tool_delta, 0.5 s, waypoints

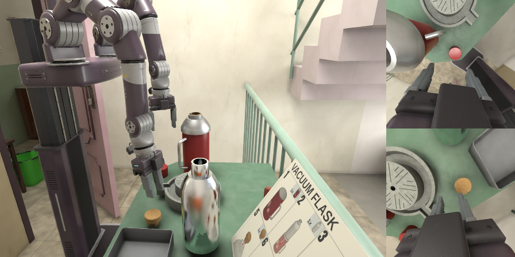R -133 441 665, 16 98 -10, -53 0 -85, 36. L -129 310 925, 0 100 0, -93 0 -37, 78. Base. Camera 539, -1 33 94, 100 2 0

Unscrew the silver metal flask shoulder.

R472432464509535476500 L515452400500499530500 B500500500
